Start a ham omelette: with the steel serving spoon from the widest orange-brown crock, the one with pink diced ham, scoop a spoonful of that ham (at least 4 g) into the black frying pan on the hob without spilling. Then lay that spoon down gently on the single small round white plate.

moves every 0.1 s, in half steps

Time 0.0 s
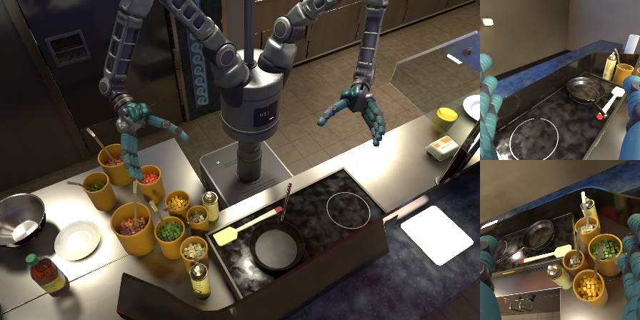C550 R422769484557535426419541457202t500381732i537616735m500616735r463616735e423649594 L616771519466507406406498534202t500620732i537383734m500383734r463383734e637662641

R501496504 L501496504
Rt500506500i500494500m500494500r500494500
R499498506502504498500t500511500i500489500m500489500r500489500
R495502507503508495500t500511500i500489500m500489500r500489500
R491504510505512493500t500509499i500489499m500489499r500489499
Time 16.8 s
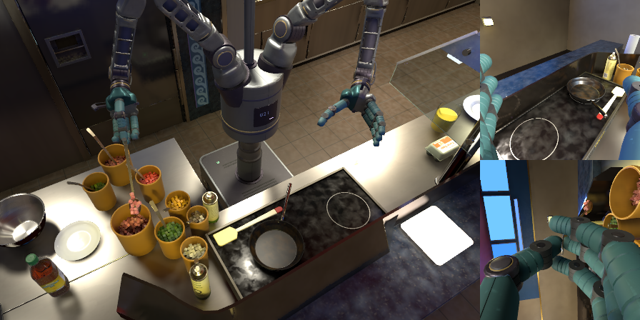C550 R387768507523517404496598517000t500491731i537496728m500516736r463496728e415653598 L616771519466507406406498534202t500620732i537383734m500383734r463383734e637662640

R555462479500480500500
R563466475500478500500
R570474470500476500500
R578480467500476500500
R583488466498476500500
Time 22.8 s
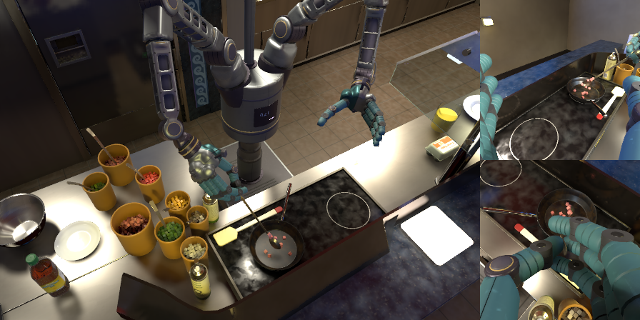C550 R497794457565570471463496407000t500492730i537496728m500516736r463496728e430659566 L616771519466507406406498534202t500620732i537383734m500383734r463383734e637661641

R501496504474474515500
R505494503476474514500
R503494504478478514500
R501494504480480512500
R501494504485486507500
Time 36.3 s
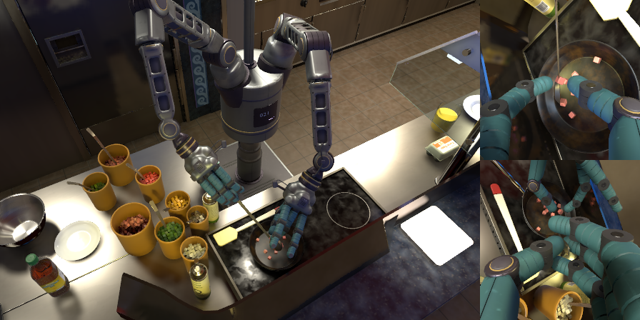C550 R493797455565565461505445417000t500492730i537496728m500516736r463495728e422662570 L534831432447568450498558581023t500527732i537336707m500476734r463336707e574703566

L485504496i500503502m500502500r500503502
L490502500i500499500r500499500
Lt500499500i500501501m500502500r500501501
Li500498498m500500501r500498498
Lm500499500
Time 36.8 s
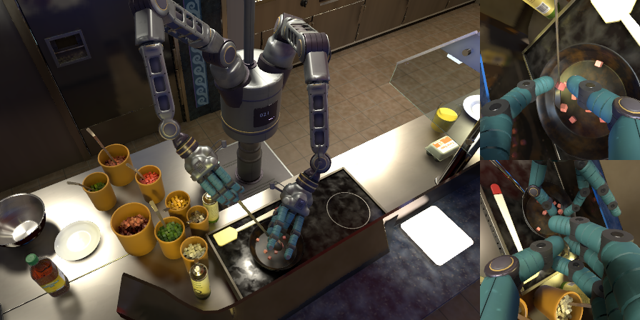C550 R493797455565565461505445417000t500492730i537496728m500516736r463495728e422662570 L532832432447568449498559581020t500526732i537337707m500477735r463337707e573705565

Lt500498500m500502500
Lt500496501m500506500
Lt500496500m500505500
Lt500495500m500505500
Lt500499499m500502499
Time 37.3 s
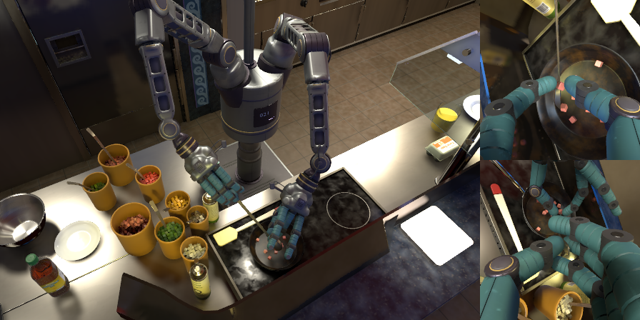C550 R493797455565565461505445417000t500492730i537496728m500516736r463495728e422662570 L532832432447568449498559581010t500521732i537336706m500483735r463336706e573705565

Lt500498499i500503503m500503499r500503503
Lt500498500i500499500m500501500r500499500
L501496504t500499500i500501501m500502499r500501501
Li500505504m500502499r500505504
Lt500499500i500506506m500503499r500506505
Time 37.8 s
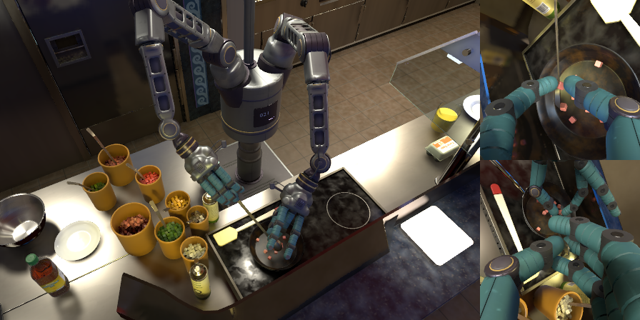C550 R493797455565565461505445417000t500492730i537496728m500516736r463495728e422662570 L532832432447568449498559581008t500521732i537340710m500484734r463340710e573705565

Li500507506r500507506
Li500506505r500506505
Lr500505504
Li500503502r500504503
Li500502502
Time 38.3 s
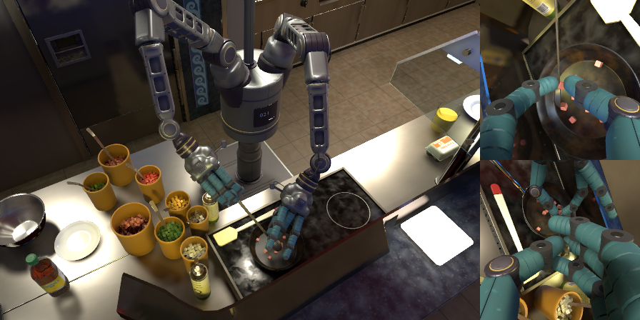C550 R493797455565565461505445417000t500492730i537496728m500516736r463495728e422662570 L532832432447568449498559581008t500521732i537347716m500485734r463347716e573705565

Li500502501
hold
hold
hold
L503494504
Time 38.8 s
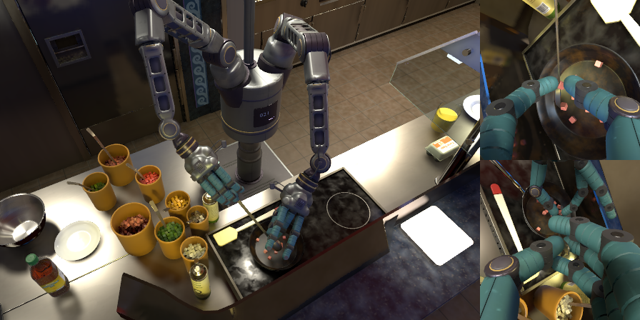C550 R493797455565565461505445417000t500492730i537496728m500516736r463495728e422662570 L532832432447568449498559581008t500521732i537348716m500485734r463348716e573705565

L505492505
L510488509
L512484512
L516482513
L519482515i500488490m500499501r500488490
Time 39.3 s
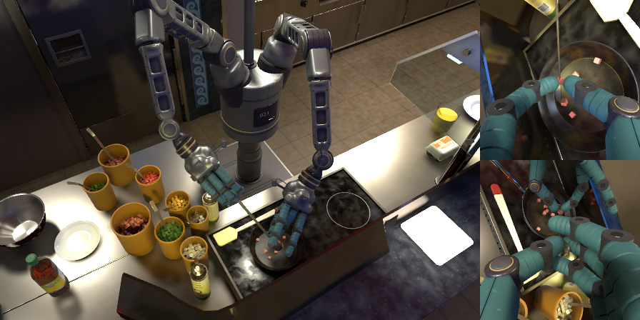C550 R493797455565565461505445417000t500492730i537496728m500516736r463495728e422662570 L535830434447568449498559581006t500520732i537348716m500486734r463348716e574702566

L521486517t500498500i500492494m500501500r500492494
L523492518i500497498r500498498
L523506518i500495496m500499500r500496496e518510499
L519514515t500503500m500495500e517516495
L512512510500502500500
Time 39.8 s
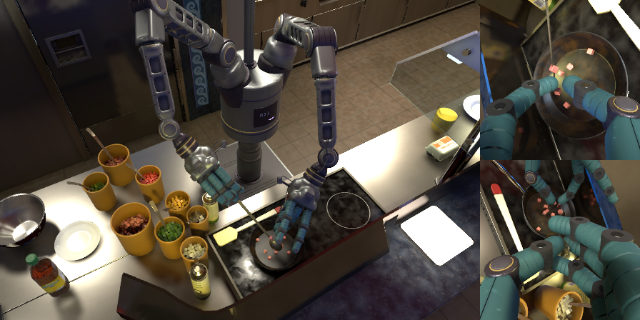C550 R493797455565565461505445417000t500492730i537496728m500516736r463495728e422662570 L540831437447568449498559581008t500520732i537337707m500483734r463337707e579700568

L505504507
L503502506t500507500m500493500
hold
Lm500495501
hold
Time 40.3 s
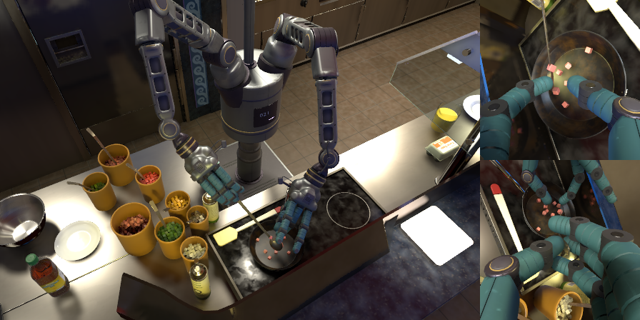C550 R493797455565565461505445417000t500492730i537496728m500516736r463495728e422662570 L540832437447568450499559581023t500527732i537336707m500476734r463336706e580701568

hold
hold
hold
hold
hold
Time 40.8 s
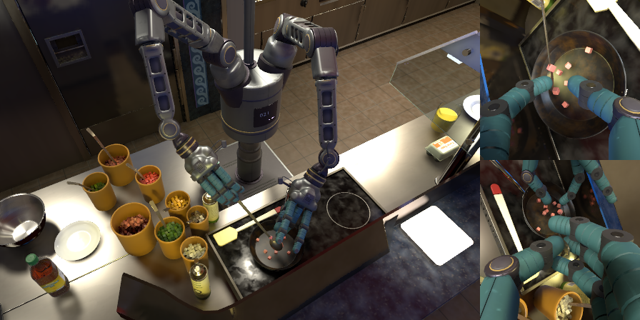C550 R493797455565565461505445417000t500492730i537496728m500516736r463495728e422662570 L540832437447568450499559581024t500527732i537336707m500475735r463336706e580701568

hold
hold
hold
hold
hold
hold
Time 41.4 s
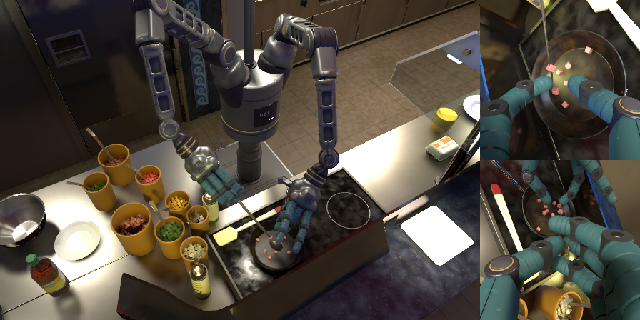C550 R493797455565565461505445417000t500492730i537496728m500516736r463495728e422662570 L540832437447568450499559581024t500527732i537336707m500475735r463336706e580701568

hold
L495492495t500501500m500499500
L489490486
L478494479t500501500
L472502480t500499500m500501500
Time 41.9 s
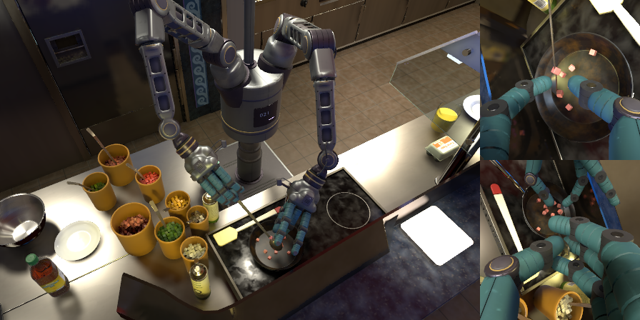C550 R493797455565565461505445417000t500492730i537496728m500516736r463495728e422662570 L538831434447568450499559581025t500528732i537336707m500474735r463336706e577703566

L469504485t500499500
L474504490t500498500m500502500
L481502495t500498499i500503503m500504498r500503503
L489500498t500499500i500499500m500501500r500499500
L496498501r500499500
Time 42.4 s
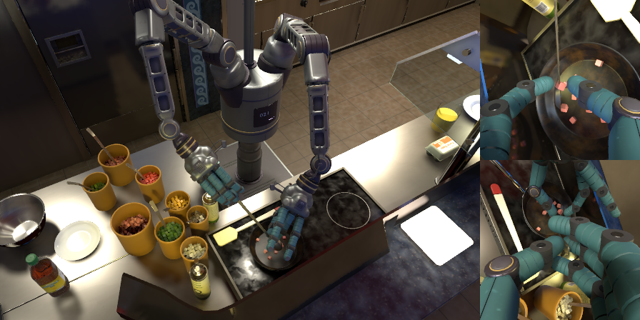C550 R493797455565565461505445417000t500492730i537496728m500516736r463495728e422662570 L532833431447568450499559581020t500526731i537337707m500477734r463337707e573706565

Li500499499
hold
L501496504t500498500m500503500
Lt500495500m500506500
hold
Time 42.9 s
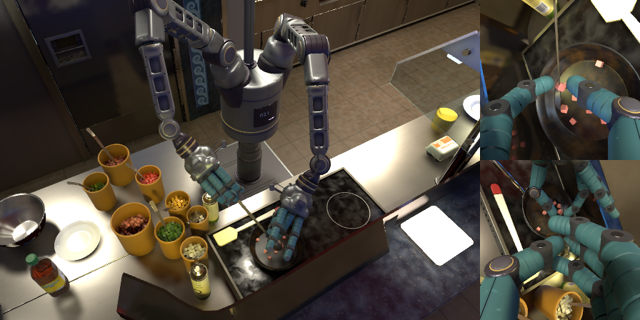C550 R493797455565565461505445417000t500492730i537496728m500516736r463495728e422662570 L532834431447568450499559581017t500524732i537339709m500479735r463335706e573706564

Lt500495500m500506499
Lt500495500m500506499
Lt500495500m500506500
Lt500495500
Lt500495500m500499500
